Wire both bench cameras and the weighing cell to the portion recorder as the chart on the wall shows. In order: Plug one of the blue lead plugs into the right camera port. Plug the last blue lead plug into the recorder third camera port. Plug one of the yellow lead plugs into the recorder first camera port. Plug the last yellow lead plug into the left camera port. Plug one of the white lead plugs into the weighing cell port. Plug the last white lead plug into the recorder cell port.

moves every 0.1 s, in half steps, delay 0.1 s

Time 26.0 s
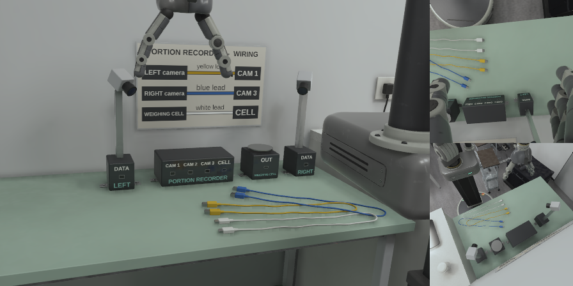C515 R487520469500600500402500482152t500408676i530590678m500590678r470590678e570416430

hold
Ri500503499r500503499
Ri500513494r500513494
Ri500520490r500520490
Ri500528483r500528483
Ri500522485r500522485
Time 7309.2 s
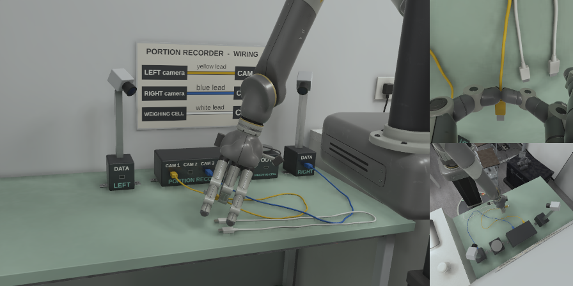C515 R511600485471596496490493401000t500488658i530600675m500509660r470598675e571444477

Ri500508495
Ri500508495r500508495
Ri500508495r500508495
Ri500508494r500508494
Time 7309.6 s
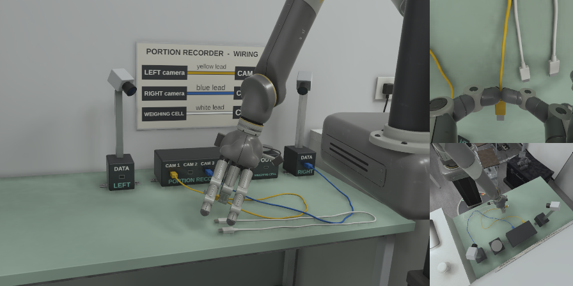C515 R511600485471596496490493401000t500488658i530608670m500509660r470607670e571444478

Ri500508494r500508494
Ri500508494
hold
hold
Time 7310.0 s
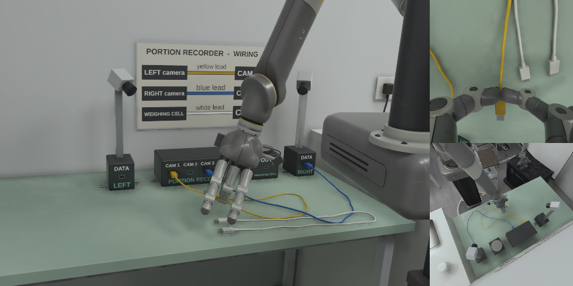C515 R511600485471596496490493401000t500488658i530618663m500509660r470616664e571444478

R483488501502508499500
R464478502502516499500
R447482503500526496500
R435490505502536495500
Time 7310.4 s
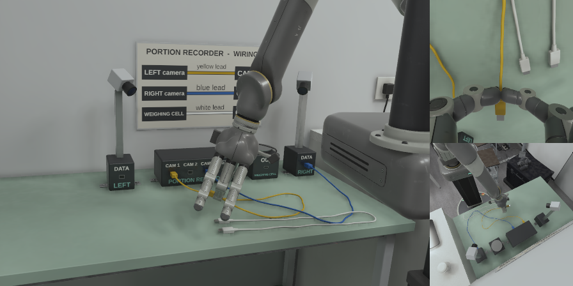C515 R507598486471596499484494402000t500488658i530621660m500509660r470617663e567442474

R429494506504540494500
R425498507503542492500e408504435
R421500509501544493500e412514439
R415504514503548492500e406524435
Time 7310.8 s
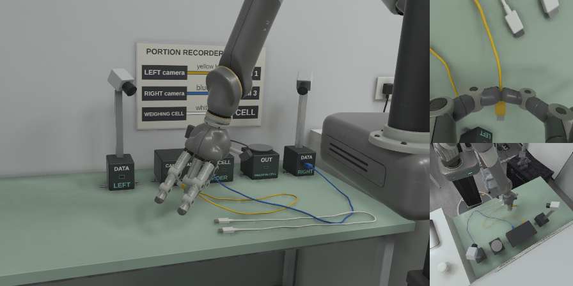C515 R490597487477597508452496412000t500488658i530621660m500509660r470617663e544442458

R407508515502552490500e404536432
R407510517501554491500e408550435
R409512521501552493500
R411514526501552493500
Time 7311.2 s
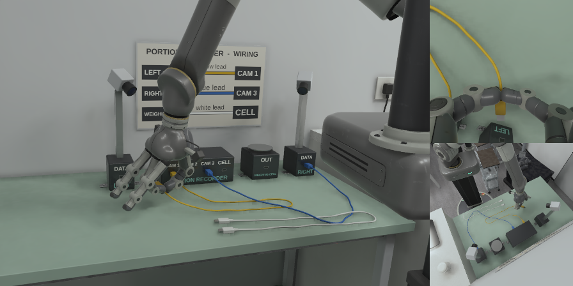C515 R472598491487598515424500435000t500488658i530621660m500509660r470618663e529449448

R415518529499550492500
R424520536498540494500
R440518543499528498500
R459514543500514500500
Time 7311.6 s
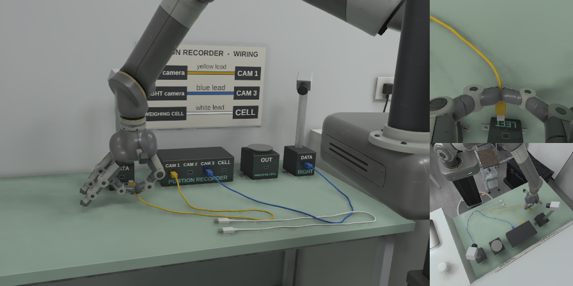C515 R454602497499599516406504467000t500488658i530621660m500509660r470618663e514467443

R476510536
R489504520
R499500507
hold
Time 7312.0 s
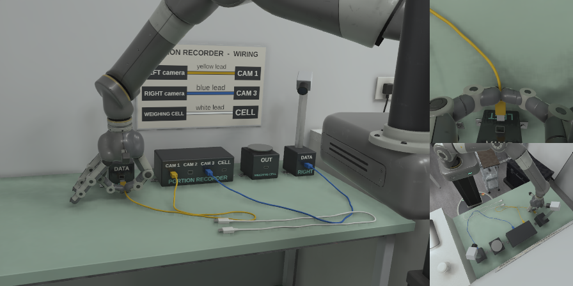C515 R447604504501599516404505473000t500488658i530621660m500509660r470618663e511478446

hold
R499496507500500504500
R497494514
R496494517500502504500
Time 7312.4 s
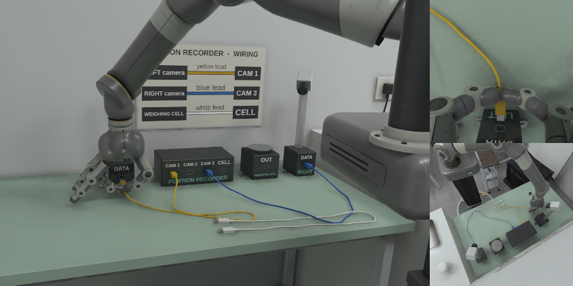C515 R447604505499599516404503473000t500488658i530621660m500509660r470618663e512477447

R495498515
R495498513
R496498510
R498500510
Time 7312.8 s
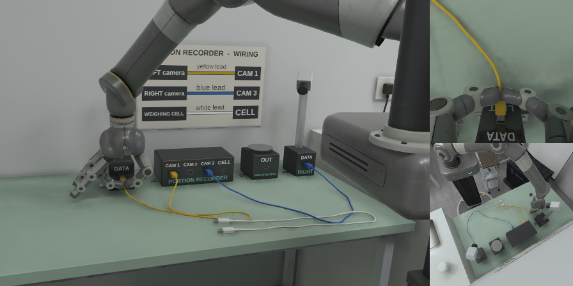C515 R446603509497599516404501474000t500488658i530621660m500509660r470618663e513478449

R498500510
R499498509
hold
hold
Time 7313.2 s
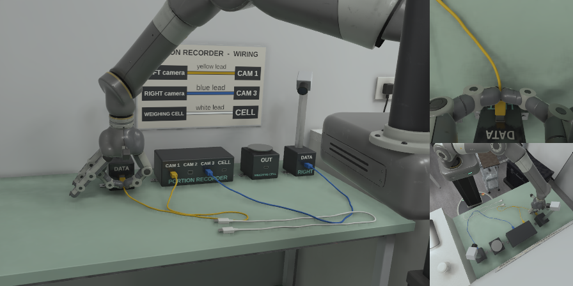C515 R445603509497599516403502474000t500487658i530621660m500509660r470618663e513479450

hold
R499488507
R499480507
R498484512i500503497r500507494
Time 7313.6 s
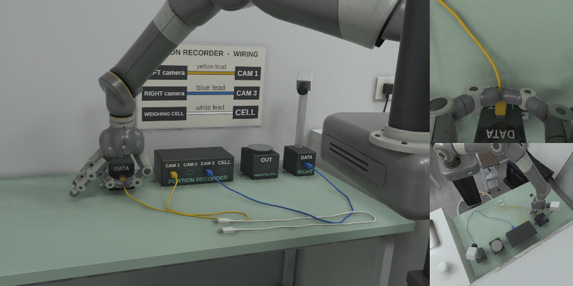C515 R445603510497599516403502474000t500487658i530621660m500509660r470618663e513479450

R497494514
R496498517i500504496r500507494
R495498519i500504497r500504496
R494498522
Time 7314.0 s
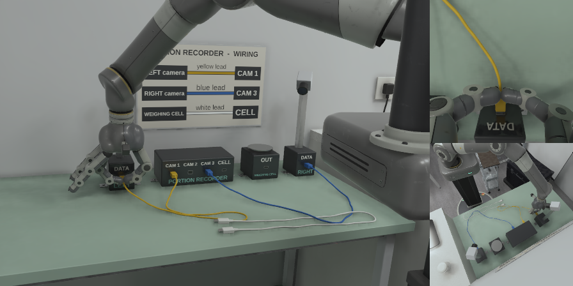C515 R445601510497599515403501474000t500487658i530624658m500509661r470624658e513479450

R495500524
R494500528
R493500531
hold
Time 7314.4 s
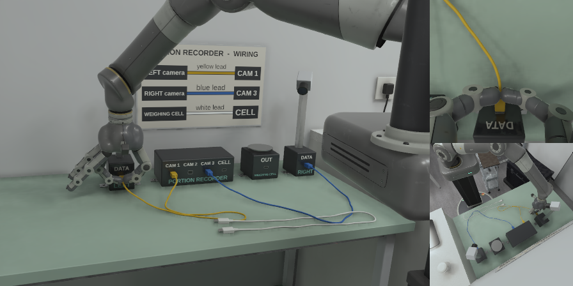C515 R444601511497599516403502474000t500487658i530626655m500509660r470626655e513480451

hold
R497500519
R498500516
R498498512
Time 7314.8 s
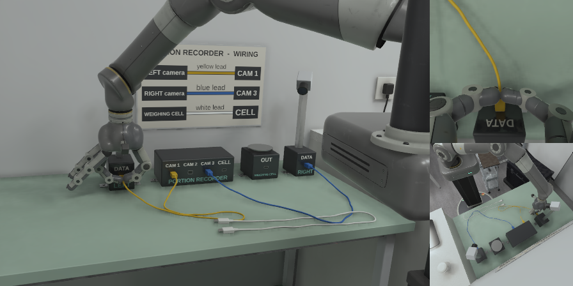C515 R444601512497599516403501474000t500486658i530626655m500509660r470626655e513480451

R499498509
R501500508
hold
hold
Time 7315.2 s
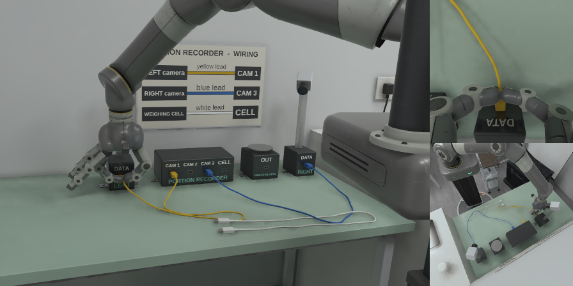C515 R445601512497599516403501474000t500487658i530626655m500509660r470626655e513479451

R500500506t500492501i500498501m500511500r500499502
Rt500487500m500516499
R502500504t500485500i500499501m500518499
R506498498t500487500m500509500
R518488480t500496500m500501500
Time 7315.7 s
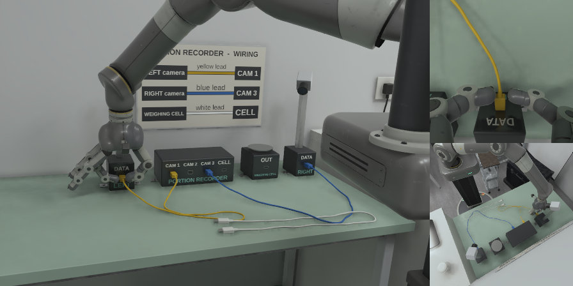C515 R445601512497599516404501474021t500477658i530624657m500522659r470625656e513479451

R530476464500496500500t500502500m500497501
R546470455501482502500
R561472453501464502500
R572476455501452502500m500499500
